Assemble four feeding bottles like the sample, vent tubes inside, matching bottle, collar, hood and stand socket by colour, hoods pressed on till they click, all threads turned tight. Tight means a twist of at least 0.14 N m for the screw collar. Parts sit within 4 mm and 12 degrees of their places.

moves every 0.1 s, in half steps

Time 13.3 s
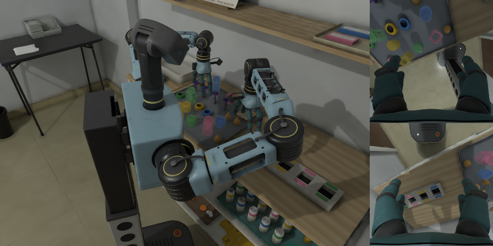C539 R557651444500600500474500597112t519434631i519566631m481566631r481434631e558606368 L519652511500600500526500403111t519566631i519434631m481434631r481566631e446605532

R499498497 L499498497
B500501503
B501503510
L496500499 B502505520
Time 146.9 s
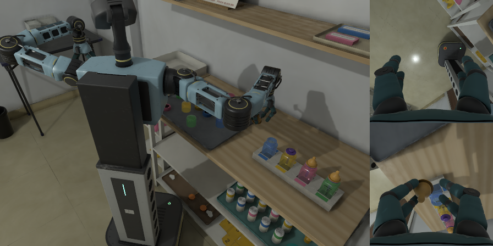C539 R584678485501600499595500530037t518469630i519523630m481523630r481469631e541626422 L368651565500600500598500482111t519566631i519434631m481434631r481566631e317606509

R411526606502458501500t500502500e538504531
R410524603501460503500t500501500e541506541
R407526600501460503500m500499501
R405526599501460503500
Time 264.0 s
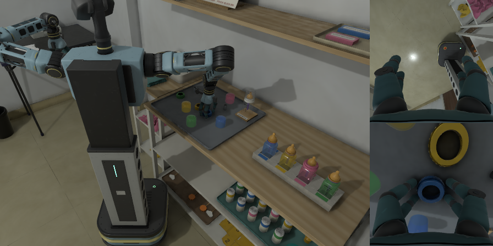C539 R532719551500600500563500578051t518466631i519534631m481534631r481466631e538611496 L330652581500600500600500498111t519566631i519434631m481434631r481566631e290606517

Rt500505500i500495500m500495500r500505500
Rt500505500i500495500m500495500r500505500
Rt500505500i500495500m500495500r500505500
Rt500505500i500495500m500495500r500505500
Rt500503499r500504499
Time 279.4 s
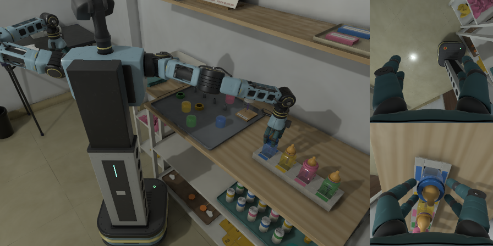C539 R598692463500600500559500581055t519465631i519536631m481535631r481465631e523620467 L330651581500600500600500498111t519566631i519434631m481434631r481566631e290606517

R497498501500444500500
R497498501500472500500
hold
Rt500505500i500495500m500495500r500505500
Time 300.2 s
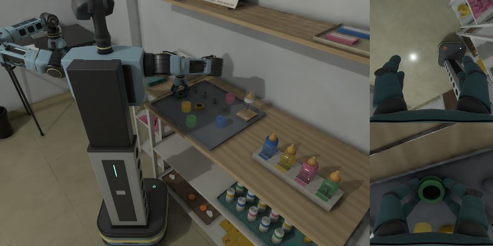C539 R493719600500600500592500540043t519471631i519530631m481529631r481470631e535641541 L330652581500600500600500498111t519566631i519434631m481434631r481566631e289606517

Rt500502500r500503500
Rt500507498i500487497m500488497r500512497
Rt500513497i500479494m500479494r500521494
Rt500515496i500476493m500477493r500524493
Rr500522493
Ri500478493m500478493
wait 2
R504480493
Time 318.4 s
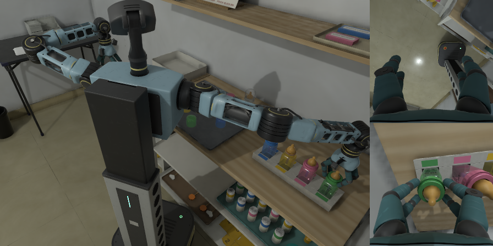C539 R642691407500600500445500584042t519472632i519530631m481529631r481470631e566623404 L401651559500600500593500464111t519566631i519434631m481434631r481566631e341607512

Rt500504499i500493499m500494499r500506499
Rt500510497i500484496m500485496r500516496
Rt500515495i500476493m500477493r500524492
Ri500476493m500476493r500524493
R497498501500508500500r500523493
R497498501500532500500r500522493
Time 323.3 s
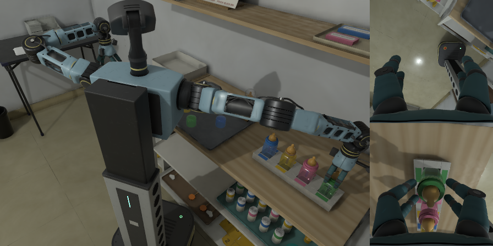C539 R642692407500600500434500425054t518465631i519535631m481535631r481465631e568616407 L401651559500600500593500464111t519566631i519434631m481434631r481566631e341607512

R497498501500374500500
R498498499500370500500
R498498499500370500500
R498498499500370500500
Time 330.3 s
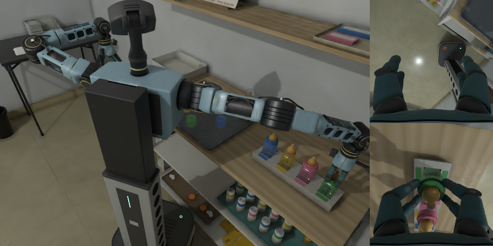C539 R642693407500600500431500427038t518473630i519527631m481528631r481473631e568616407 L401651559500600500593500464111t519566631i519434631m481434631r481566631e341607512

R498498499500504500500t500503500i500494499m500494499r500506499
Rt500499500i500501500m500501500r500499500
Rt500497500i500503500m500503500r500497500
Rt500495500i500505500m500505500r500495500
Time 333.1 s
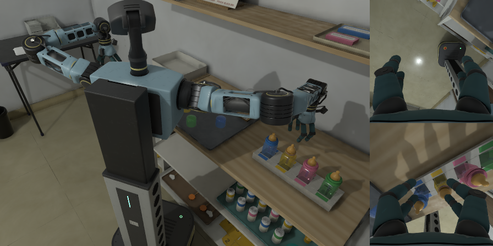C539 R620679458501600499521499402057t518464631i519537631m481536631r481464631e566609406 L401651559500600500593500464111t519566631i519434631m481434631r481566631e341606512

R450518589502452501500
R451518587502452501500
R447518586502452501500
R445518585502450501500
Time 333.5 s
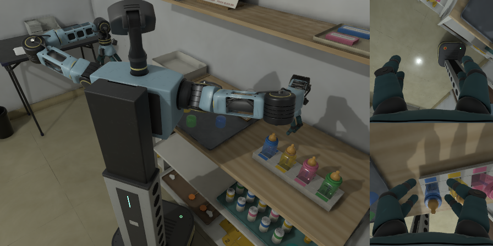C539 R611682474500600500548500412057t518464631i519537631m481536631r481464631e570612411 L401651559500600500593500464111t519566631i519434631m481434631r481566631e341606512

R443518585500450500500
R443518585500452500500
R442518582500452500500
R442518582502452501500
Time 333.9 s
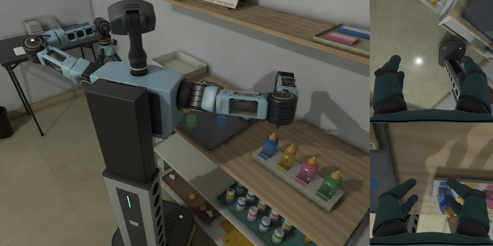C539 R602686489500600499571499430057t518464631i519537631m481536631r481464631e575618418 L401652559500600500593500464111t519566631i519434631m481434631r481566631e341606512

R438518581502452501500
R438518581502452501500
R437518578502452501500
R435518576502452501500
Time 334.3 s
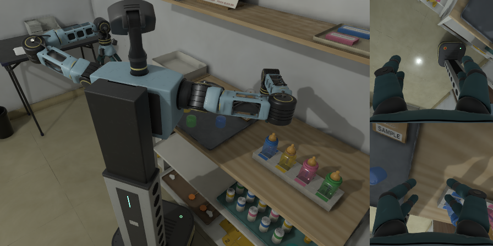C539 R592689503500600500589500454057t518464631i519537631m481536631r481464631e579626428 L401651559500600500593500464111t519566631i519434631m481434631r481566631e341607512

R434518575500452500500
R432518575500452500500
R430518574500450500500
R428518571502450501500
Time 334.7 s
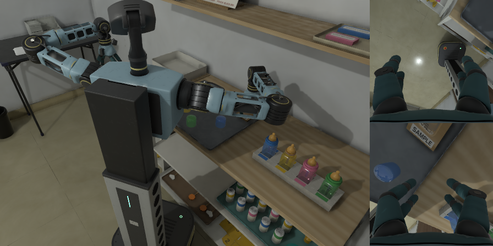C539 R580692516500600499598500481057t518464631i519537631m481536631r481464631e581635440 L401652559500600500593500464111t519566631i519434631m481434631r481566631e341607512

R427518571502452501500e496536577
R427518569502452501500e492534577
R427516569502452501500
R426518566502452501500
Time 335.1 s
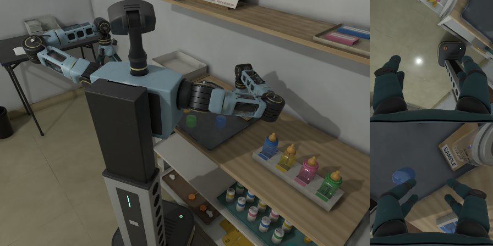C539 R568696529500600500599500510057t518464631i519537631m481536631r481464631e580642453 L401652559500600500593500464111t519566631i519434631m481434631r481566631e341607512

R423518568502452501500
R422518565501452498500
R420518564501450498500
R423518563502452501500
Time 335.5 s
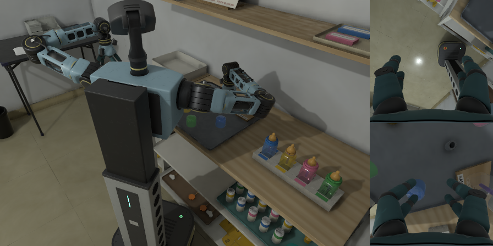C539 R555699541500600499592500538057t518464631i519537631m481536631r481464631e575647467 L401652559500600500593500464111t519566631i519434631m481434631r481566631e341607512

R421518563502452501500
R421518561502452501500
R421516561502450501500
R421518561502452501500e451502574
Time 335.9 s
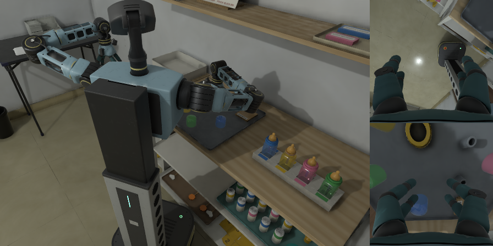C539 R541702552500600500577500563057t518464631i519537631m481536631r481464631e568650480 L401652559500600500593500464111t519566631i519434631m481434631r481566631e341607512

R419518560502452501500e445502573
R422520559502452501500e442502569
R426522554502452501500e440504562
R436524547502452501500
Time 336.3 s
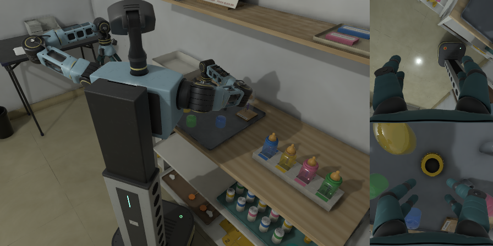C539 R528706563500600499556501583057t518464631i519537631m481536631r481464631e558651492 L401652559500600500593500464111t519566631i519434631m481434631r481566631e341607512

R453522535502452501500
R470520522502454501500
R484514510503468499500
hold
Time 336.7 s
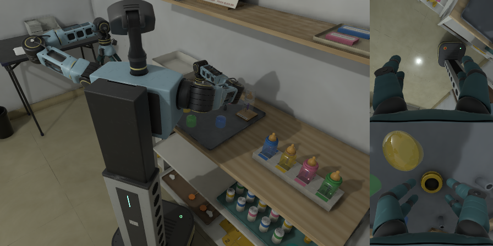C539 R521710568500600500532500595057t518464631i519537631m481536631r481464631e552651498 L401652559500600500593500464111t519566631i519434631m481434631r481566631e341607512

R499500497502494501500
hold
hold
R505514497
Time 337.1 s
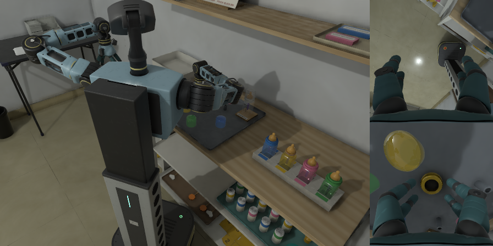C539 R521710568500600500529500596057t518464631i519537631m481536631r481464631e552651498 L401652559500600500593500464111t519566631i519434631m481434631r481566631e341607512

R507530498
R505542497
R503542497
R501532496
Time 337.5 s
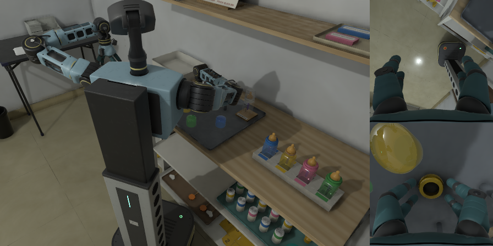C539 R521716568500600500530500596057t518464631i519537631m481536631r481464631e551654497 L401652559500600500593500464111t519566631i519434631m481434631r481566631e341607512

R501520496500500500500
hold
hold
hold
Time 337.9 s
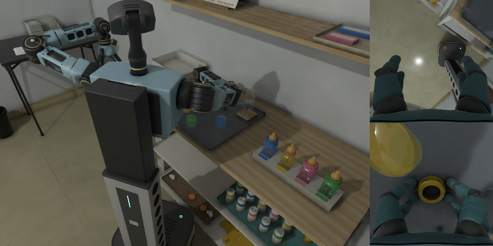C539 R521719568500600500530500596057t518464631i519537631m481536631r481464631e550655497 L401652559500600500593500464111t519566631i519434631m481434631r481566631e341607512

Rt500505500i500495500m500495500r500505500
hold
Rt500505500i500495500m500495500r500505500
Rt500505500i500495500m500495500r500505500
Rt500505500i500495500m500495500r500505500
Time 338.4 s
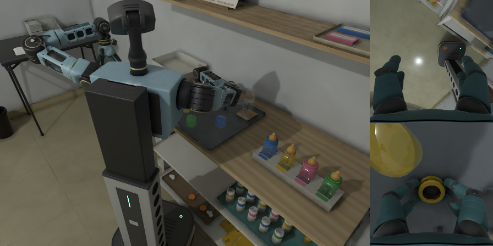C539 R521719568500600500530500596046t518470631i519531631m481531631r481469631e550655497 L401652559500600500593500464111t519566631i519434631m481434631r481566631e341607512

Rt500506500i500495500m500495500r500505500
Rt500503499
Rt500508497i500487497m500487497r500512497
Rt500514496i500478494m500478494r500521494
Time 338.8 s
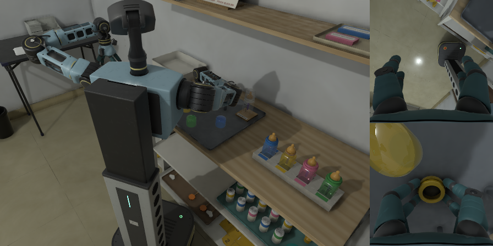C539 R521719568500600500530500596040t519473631i519529631m481529631r481472631e550655497 L401652559500600500593500464111t519566631i519434631m481434631r481566631e341607512

Rt500515496i500476493m500475492r500523493
hold
hold
Rm500477493
hold
R503500497
hold
hold
R503498497
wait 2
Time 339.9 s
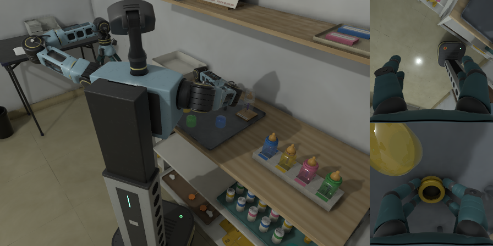C539 R522719568500600500530500596039t519473631i519528631m481528631r481472631e551655497 L401652559500600500593500464111t519566631i519434631m481434631r481566631e341607512

R502478494500494500500
R506456489500486500500
R523430469500474500500
R541418446500466500500
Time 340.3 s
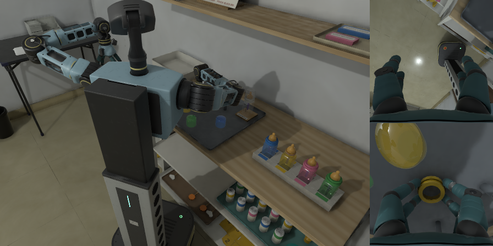C539 R522714567500600500525500597039t519473631i519528631m481528631r481472631e554653496 L401652559500600500593500464111t519566631i519434631m481434631r481566631e341607512

R560424419500462500500e582466436
R572438401500458500500
R580452391497458501500
R583460388497458501500
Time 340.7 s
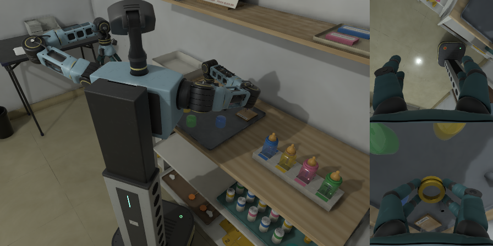C539 R534701551500600501499499600039t519473631i519528631m481528631r481472631e568647482 L401652559500600500593500464111t519566631i519434631m481434631r481566631e341607512

R583464386497458501500
R583466386498458499500
R583466386498458499500
R581466386498458499500
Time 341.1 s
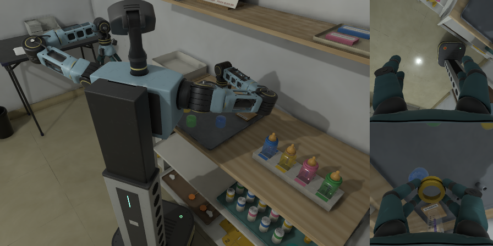C539 R548695532500600501475499597039t519473631i519528631m481528631r481472631e578642461 L401652559500600500593500464111t519566631i519434631m481434631r481566631e341607512

R583466386498458499500
R583466386496456499500
R583466386497456501500
R583466386497458501500
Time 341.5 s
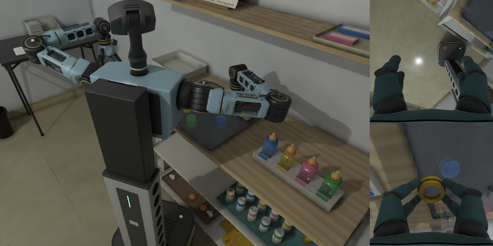C539 R562689513500600501451499587039t519473631i519528631m481528631r481472631e581632439 L401652559500600500593500464111t519566631i519434631m481434631r481566631e341607512

R583466388498458499500
R581466387498458499500
R581464387498458499500e452442394
R581464386498458499500e446452402
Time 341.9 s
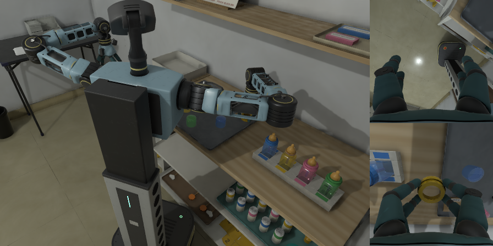C539 R576684494500600501431499572039t519473631i519528631m481528631r481472631e575620418 L401652559500600500593500464111t519566631i519434631m481434631r481566631e341607512

R583464388498458499500
R583466386498458499500
R583466386500458500500
R581466387500458500500
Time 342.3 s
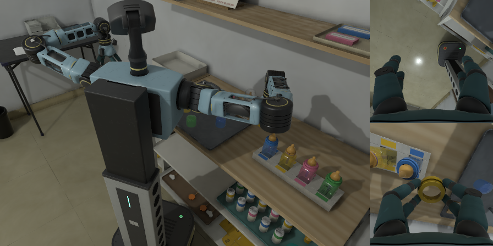C539 R590678475499600500415499553039t519473631i519528631m481528631r481472631e565614403 L401652559500600500593500464111t519566631i519434631m481434631r481566631e341607513

R581466387498458499500
R581468387498458499500e460496462
R580474389499458497500
R576484394499458497500
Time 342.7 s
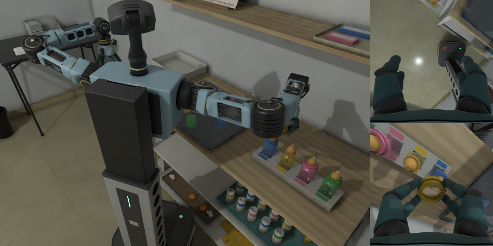C539 R604672456499600501405499530039t519473631i519528631m481528631r481472631e557612396 L401651559500600500593500464111t519566631i519434631m481434631r481566631e341607512

R561502415499458497500
R543516440498460499500
R523518469498472499500
hold
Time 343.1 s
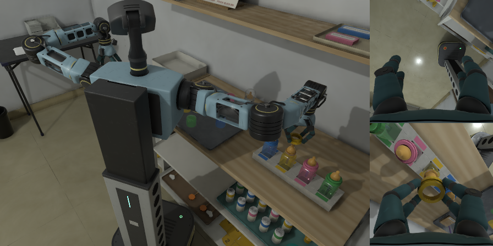C539 R612674444499600500400499507039t519473631i519528631m481528631r481472631e555613394 L401651559500600500593500464111t519566631i519434631m481434631r481566631e341607512

hold
hold
hold
hold
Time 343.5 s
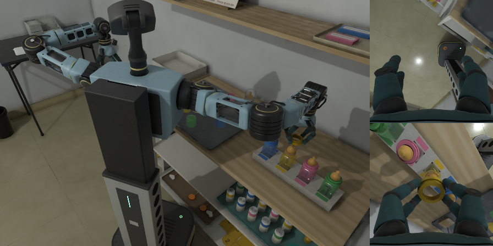C539 R613674444500600500400500505039t519473631i519528631m481528631r481472631e555613394 L401651559500600500593500464111t519566631i519434631m481434631r481566631e341607513

hold
R497500501t499513497i501477493m501477492r501523493
hold
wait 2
R498510499
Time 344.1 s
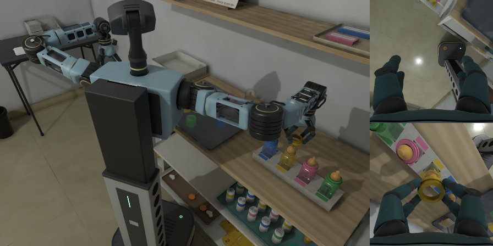C539 R613675444500600500400500505039t518473631i519528631m481528631r481472631e555613394 L401651559500600500593500464111t519566631i519434631m481434631r481566631e341607512

R496524499
R496544499
R498558499
R498560499
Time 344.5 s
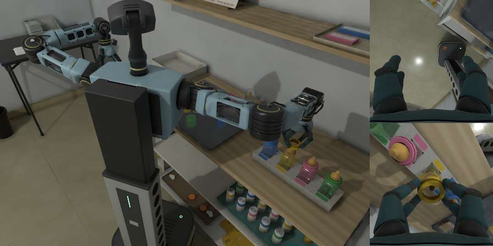C539 R612682444499600500400499505039t518473631i519528631m481528631r481472631e556613395 L401651559500600500593500464111t519566631i519434631m481434631r481566631e341607512

R498552499
R498536499
R498522499
R498512499
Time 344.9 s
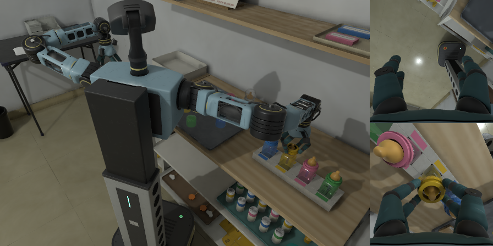C539 R612689444499600500400499505039t518473631i519528631m481528631r481472631e557614395 L401651559500600500593500464111t519566631i519434631m481434631r481566631e341607512

R498508499
hold
R500502500
R501504498
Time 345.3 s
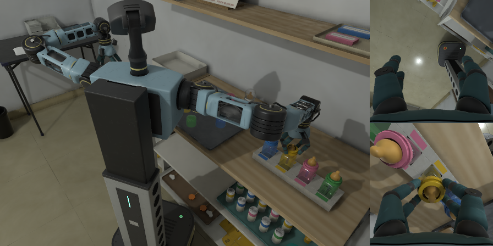C539 R612690444500600500400500505039t518473631i519528631m481528631r481472631e557614396 L401651559500600500593500464111t519566631i519434631m481434631r481566631e341607512

R501506498
R498508499
R498508499
hold
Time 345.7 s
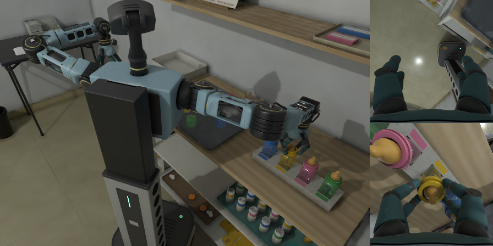C539 R612691444500600500400500505039t518473631i519528631m481527631r481472631e557614396 L401651559500600500593500464111t519566631i519434631m481434631r481566631e341607512

hold
hold
R501504498500526500500
R499504497500554500500
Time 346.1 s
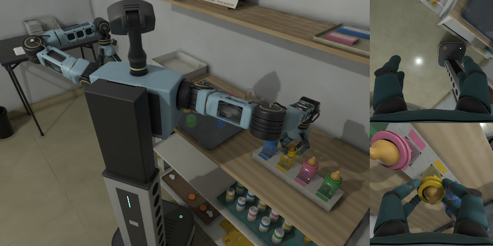C539 R612691444499600500401499513039t518473631i519528631m481527630r481472631e558614396 L401652559500600500593500464111t519566631i519434631m481434631r481566631e341607513

R499504497500588500500e500502500
R500504500500610500500
R500500500500622500500
R498500499498628499500
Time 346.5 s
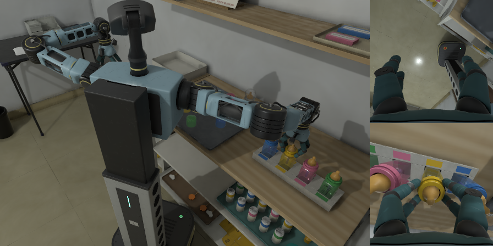C539 R612691444500600500428500569039t518473631i519528631m481527631r481472631e557614396 L401651559500600500593500464111t519566631i519434631m481434631r481566631e341607512

R498500499500628500500
R500502500500630500500e501494503
R501500498500630500500
R501500498500630500500
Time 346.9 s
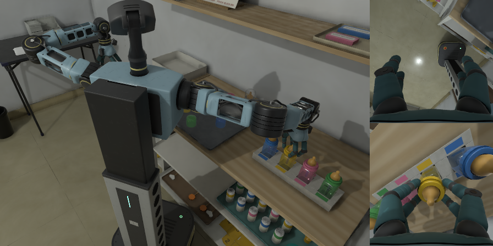C539 R612691444500600500496500600039t518473631i519528631m481527631r481472631e558613396 L401651559500600500593500464111t519566631i519434631m481434631r481566631e341607512

R501500498500628500500
R499500497500628500500e501496503
R499502497500628500500
R498502499500630500500
